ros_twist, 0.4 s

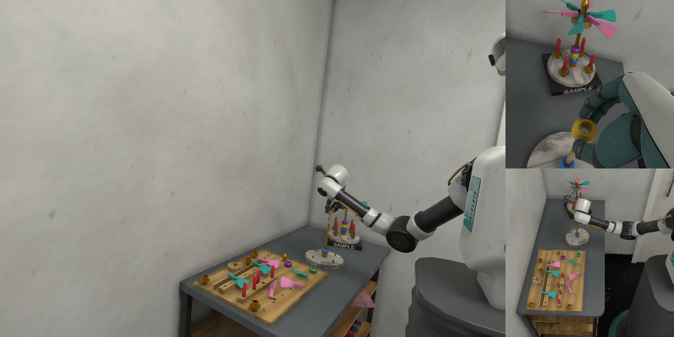R 469 -562 241, 33 -19 -93, -39 -92 5, 26, tips 15 26 124, 24 66 126, 7 67 126, -10 43 56, -22 42 51. Base. Camera 206 744 545, 45 -88 -12, -88 -46 9

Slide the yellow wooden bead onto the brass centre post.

twist: {linear: {x: -0.002, y: -0.001, z: -0.125}, angular: {x: 0.00, y: -0.02, z: 0.00}}
gripper: {position: 0.011}
thumb: {thumb_x: 0.000, thumb_y: 0.000, thumb_z: 0.000}
index: {index_x: 0.000, index_y: 0.000, index_z: 0.000}
middle: {middle_x: -0.002, middle_y: -0.003, middle_z: 0.000}
ring: {ring_x: 0.000, ring_y: 0.000, ring_z: 0.000}
little: {little_x: 0.000, little_y: 0.000, little_z: 0.000}
cmd_vel: {linear: {x: 0.000, y: 0.000}, angular: {z: 0.000}}
